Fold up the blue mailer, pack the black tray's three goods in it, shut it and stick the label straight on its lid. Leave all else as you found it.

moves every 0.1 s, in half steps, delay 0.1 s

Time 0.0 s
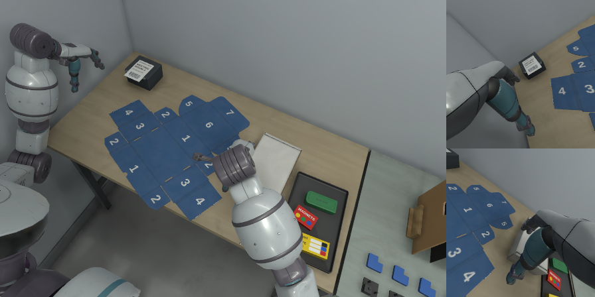C557 R526708364500600500543500590119t521486652i530630654m506630655e566703249 L389706456500600500456500410119t521513652i530370654m506370654e345744380

hold
R500496500 L500496500
R500488500e505476495 L500486500e490486501
R500476500e506456490 L500474500e484472500
R500462500e505442488 L500462500e481458499
R499454498e504440491 L499454498e483452498
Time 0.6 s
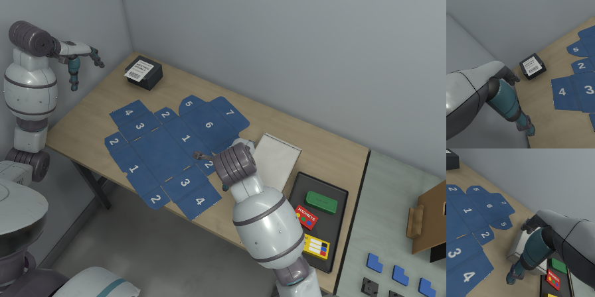C557 R526706364500600499543500590119t521486652i530630654m506630655e567699249 L389703456500600500456500410119t521513652i530370654m506370654e344741380

R500444500e502436493 L500444500502500499500e484444502
R500440500502500499500e503436497 L500440500e486440504
R500442500e501440498 L500442500e488442503
R500448500e501444496 L500448500e490446501
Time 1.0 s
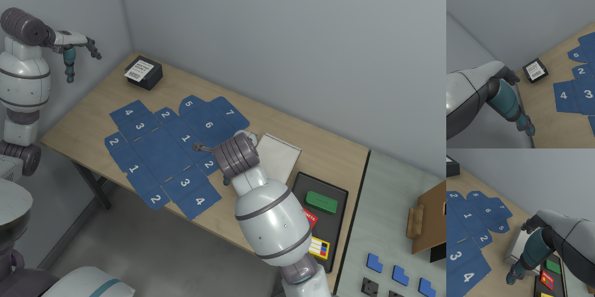C557 R526695364501600500543500590119t521486652i530630654m506630655e567686248 L389692456500600501456500410119t521513652i530370654m506370654e340730380

R500452500e499446496 L500452500e491448498
R500456500e498448494 L500456500e493452496
R502454499e498448494 L500452500e493450496
R502454499e498448492 L500454500e492450494
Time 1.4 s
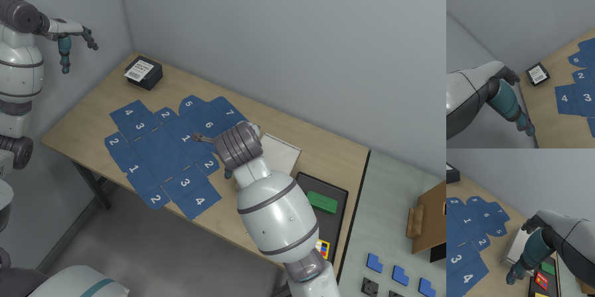C557 R526685364501600500543499590119t521486652i530630654m506630655e567675247 L389682456500600501456500410119t521513652i530370654m506370654e339719381

R500452500e498444492 L500450500e490448494
R498452499e498444492 L496452501502500499500e490448492
R498450499e496444493 L494450502e490446492
R496450501502500499500e496444491 L492450500e487444491
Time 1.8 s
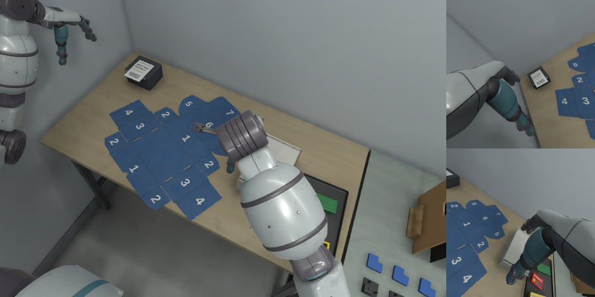C557 R526675363501600501543499590119t521486652i530630654m506630655e567664246 L390672456500600501456501410119t521513652i530370654m506370654e338709380

R494452502e496444491 L492452500e487442491
R494454500e493444489 L490454501e487444489
R490490501 L494508500 B500500500
R491448504 L493498504499500498500
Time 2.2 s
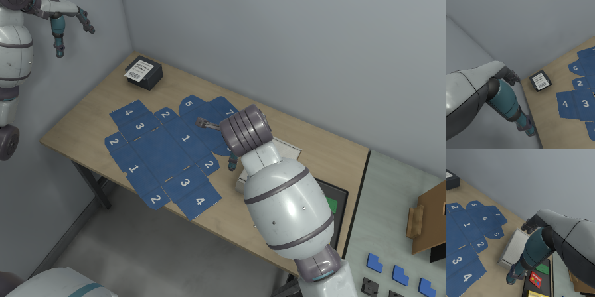C557 R527675363499600498543502590119t521486652i530630654m506630654e566659244 L391666456500600501456501410119t521513652i530370654m506370654e336702378

hold
hold
hold
L495504505e508502500
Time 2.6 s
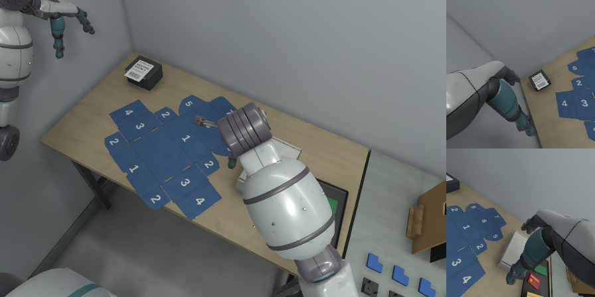C557 R527669363501600502543498590119t521486652i530630654m506630654e566657245 L391666455500600501456501410119t521513652i530370654m506370654e337702379

Le520506499
Le528510497
Le531508498
hold
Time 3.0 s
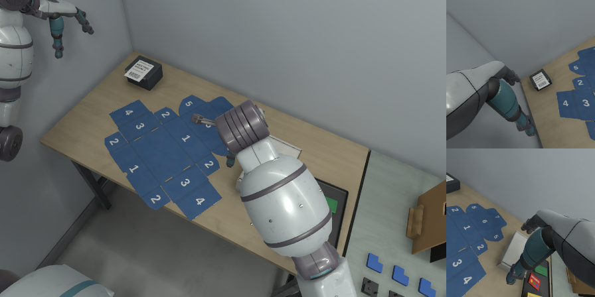C557 R525669364501600501543498590119t521486652i530630654m506630654e566657245 L389667456501600501456501410119t521513652i530370654m506370654e340703378

hold
hold
hold
E497498
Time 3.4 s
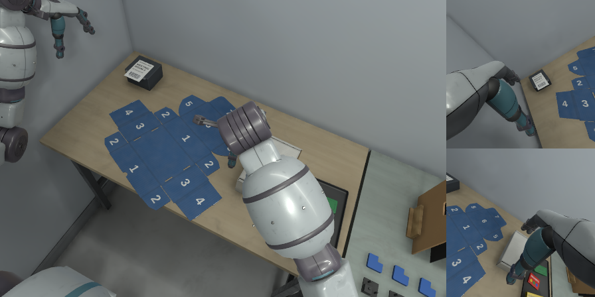C557 R526669363501600501543498590119t521486652i530630654m506630654e567657245 L390666456500600501456501410119t521513652i530370654m506370654e342704378

E484485
E465467
E453456
L500500500 E459463
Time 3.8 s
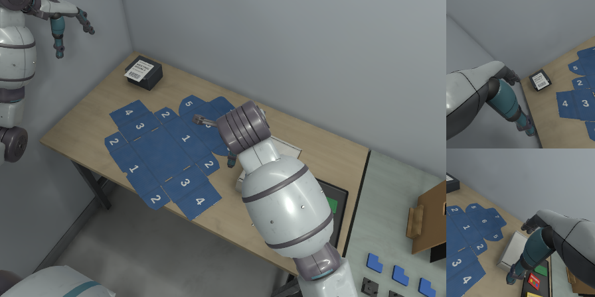C557 R526669363501600501543498590119t521486652i530630654m506630654e566657245 L390667456500600501456501410119t521513652i530370654m506370654e342704378

hold
hold
hold
hold
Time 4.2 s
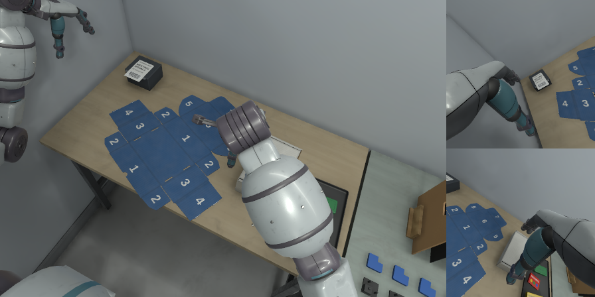C557 R526669364501600501543498590119t521486652i530630654m506630654e566657245 L390667456500600501456501410119t521513652i530370654m506370654e342704378

hold
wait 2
B494496499
B482490497
B467482494
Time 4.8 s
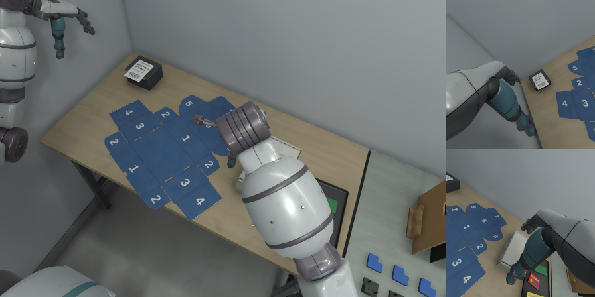C557 R526669363501600501543499590119t521486652i530630654m506630654e567657244 L391667456501600501456501410119t521513652i530370654m506370654e343704378

B456476492
B453474491
B458477492
B469483494
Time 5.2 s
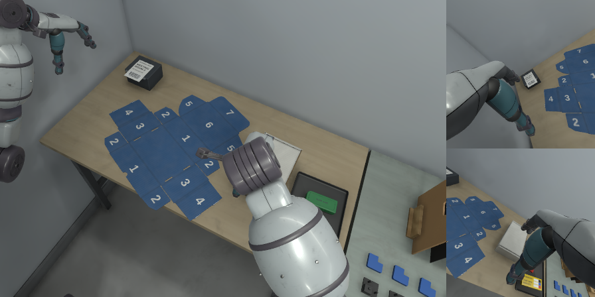C557 R530668338501600502545498589119t521486652i530630654m506630654e567657223 L396666434501600502454502411119t521514652i530370654m506370654e346704361

B485492498
hold
hold
hold
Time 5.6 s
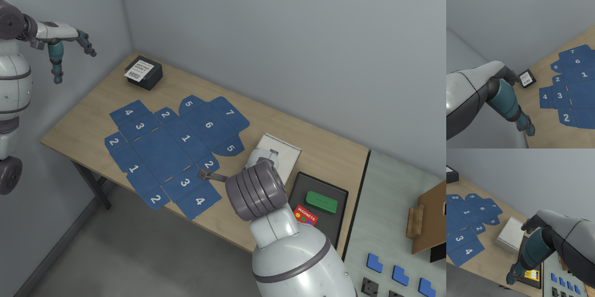C557 R531669332501600502546498589119t521486652i530630654m506630654e568657212 L398666428500600502453502412119t521514652i530370654m506370654e347704352

hold
hold
hold
hold
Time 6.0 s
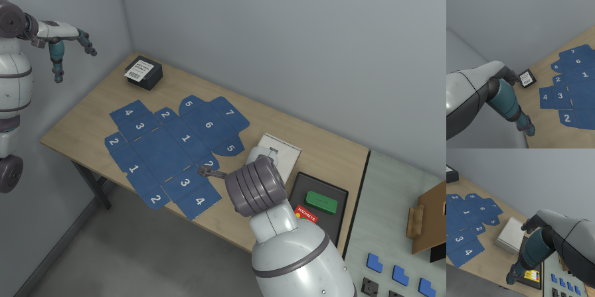C557 R531668332501600501546498589119t521486652i530630654m506630654e568657213 L398666429500600501453501412119t521514652i530370654m506370654e348704353

hold
hold
hold
R501492497 L501492497
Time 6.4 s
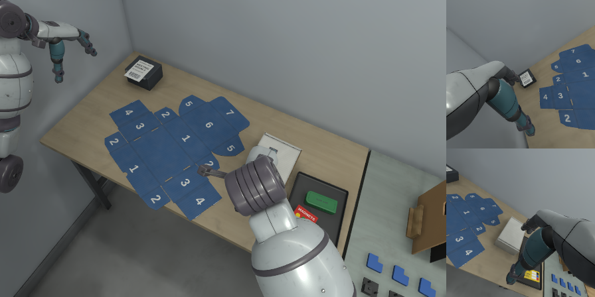C557 R531669333501600501546498589119t521486652i530630654m506630654e568657213 L398667429500600501453501412119t521514652i530370654m506370654e347704353

R499476498502500499500e500474496 L499474498502500499500e483474502
R500454500e498448492 L500450500e470446500
R500434500504500498500e494430489 L497430499504500498500e467424497
R498434496e493430490 L496432497e469424493
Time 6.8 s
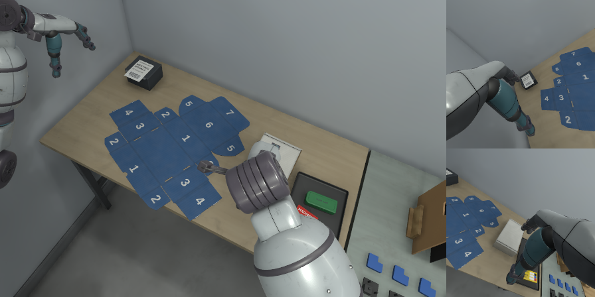C557 R531662333502600502546497589119t521486652i530630654m506630654e568653212 L398659429501600502453502412119t521514652i530370654m506370654e345698353

R499444498e493436490 L499444498e472432490
R500456500e490442489 L501456502e477438485
R501472502498500501500e488448486 L503474501e475446477
R501490502e486454482 L503492501498500501500e472454472
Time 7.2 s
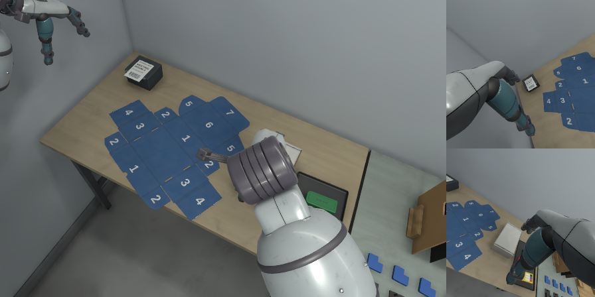C557 R530651332502600503546497589119t521486652i530630654m506630654e566639210 L398648429501600503453503412119t521514652i530370654m506370654e339684352

R501508502496500502500 L501512502496500502500e476476479
R500516500
L501514502
hold
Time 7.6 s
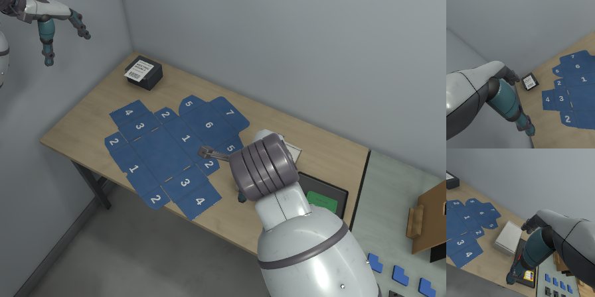C557 R530653332501600500546499589119t521486652i530630654m506630654e564634208 L398651428500600500453500412119t521514652i530370654m506370654e335678348

hold
hold
B500497500
B500490500
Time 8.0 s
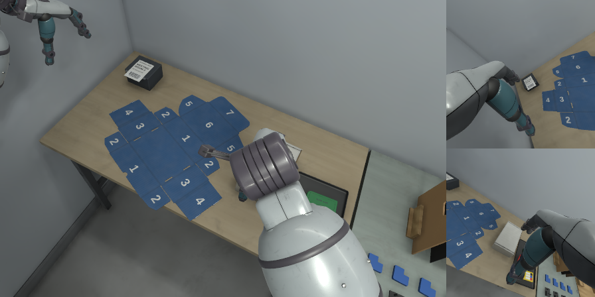C557 R531651332501600501546499589119t521486652i530630654m506630654e564634208 L398649429500600501453501412119t521514652i530370654m506370654e335678348

B500481501
B500474501
B500469501
B500468501
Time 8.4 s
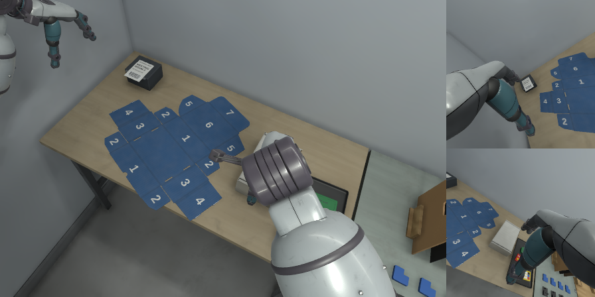C557 R537651329501600501546499589119t521486652i530630654m506630654e570634206 L404650426500600501453501411119t521514652i530370654m506370654e340678345

B500470502
B500476501
B500484501
hold
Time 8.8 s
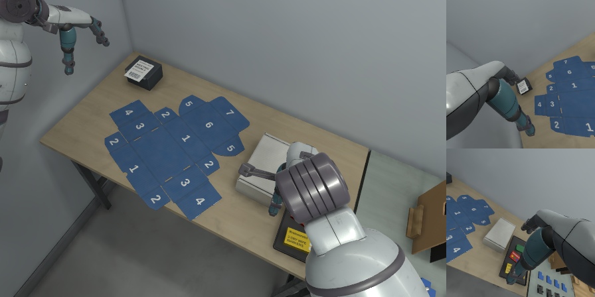C557 R548651324501600501545499589119t521486652i530630654m506630654e581634201 L414649420500600501454501411119t521514652i530370654m506370654e351678339

hold
hold
hold
hold
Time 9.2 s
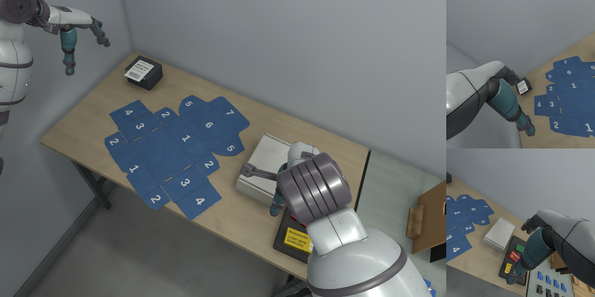C557 R547651324501600501545499589119t521486652i530630654m506630654e582634200 L414649420500600501454501411119t521514652i530370654m506370654e352678339

hold
hold
L500502500500502500500
L499510503499506503500
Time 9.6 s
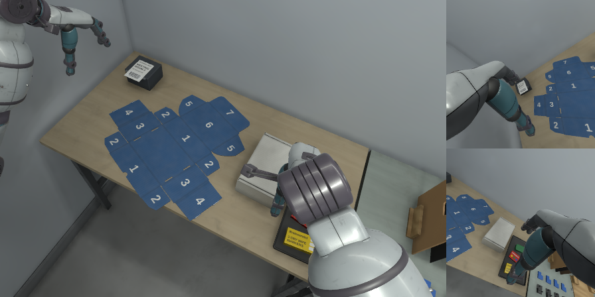C557 R548651324501600501545499589119t521486652i530630654m506630654e582634200 L415649420500600501454501411119t521514652i530370654m506370654e352678339

L499520503496514506500
L504530503494522510500
L505540502492528511500
L506550504490536512500e500498500
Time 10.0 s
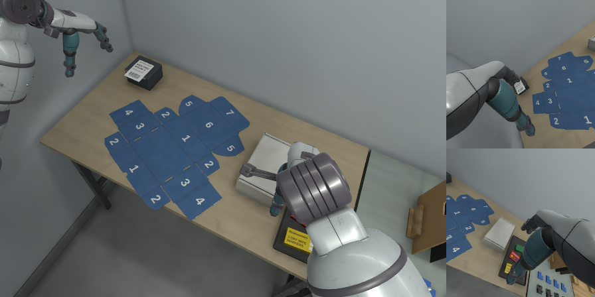C557 R548651324501600501545499589119t521486652i530630654m506630654e582634200 L414654420495600499444496417119t521514652i530370654m506370654e351678339

L502558504488542513500e500498500
L502564504488548513500e496496502
L499572503488552511500e492496502
L499576503487558509500
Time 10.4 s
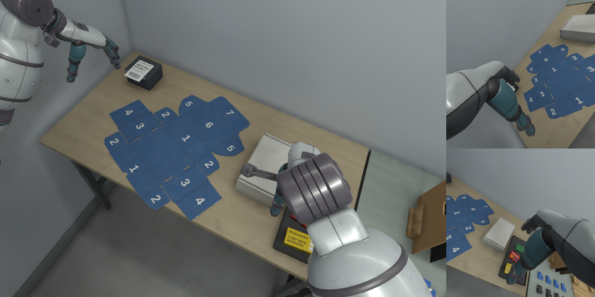C557 R548651324501600501545499589119t521486652i530630654m506630654e582634200 L415666420485599494423485439119t521514652i530370654m506370654e351677339

L496574502487560505500
R500500500 L494576501488560499500
L491578500488560495500e489496501
L491576500491560491500e487494502
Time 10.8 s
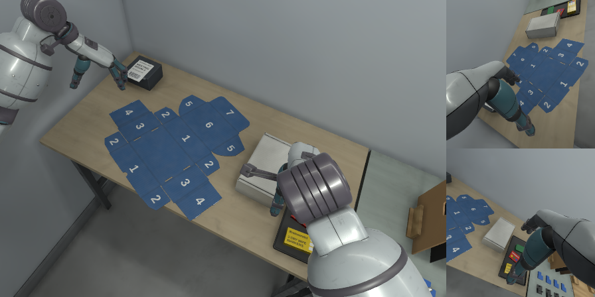C557 R548651324501600501545499589119t521486652i530630654m506630654e582634200 L413681421480598493405479477119t521514652i530370654m506370654e349676339

L491572500492558488500e490494503
L489570501495552485500e492496502
L488566499495548482500e491496500
L488558499496544479500e491494500
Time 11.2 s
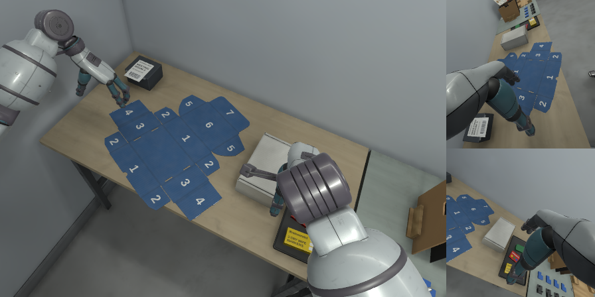C557 R548651324501600501545499589119t521486652i530630654m506630654e582634200 L412696421486599495402487516119t521514652i530370654m506370654e347675339

L488552499496538479500e492494502
L488548499498532479500e494496501
L491542500499528480500e494498501
L491532500500522482500e496496502
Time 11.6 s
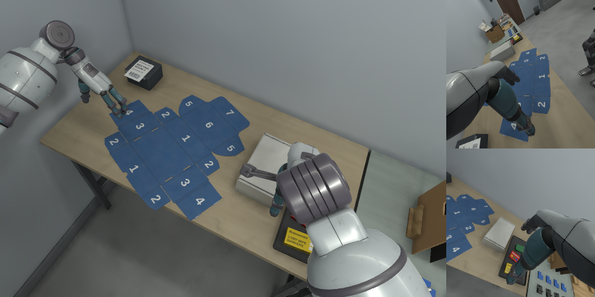C557 R548651324501600501545499589119t521486652i530630654m506630654e582634200 L410707420500600495409502541119t521514652i530370654m506370654e345675339

L493528499500516487500e496498502
L494516501502512490500e496498500
L496510500502508495500
hold
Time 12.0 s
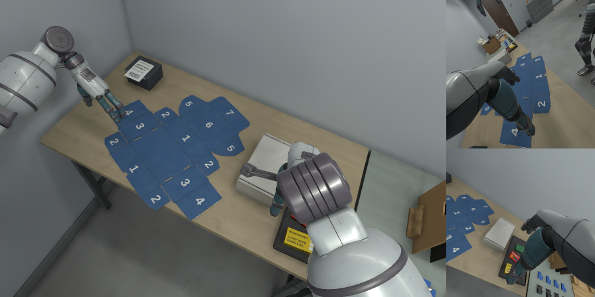C557 R548651324501600501545499589119t521486652i530630654m506630654e582634200 L409711420508600495415510551119t521514652i530370654m506370654e345674340

hold
hold
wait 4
L498500501
hold
